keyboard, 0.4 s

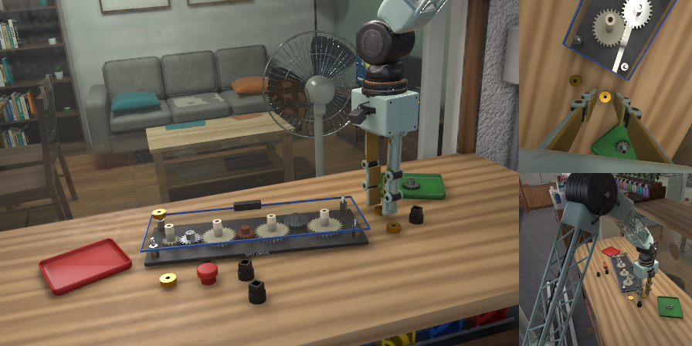R 236 458 969, 0 100 0, -42 0 91, 44. Base. Camera 495, -3 36 93, 100 7 0

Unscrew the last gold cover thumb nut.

> a22 r40 s6 e11
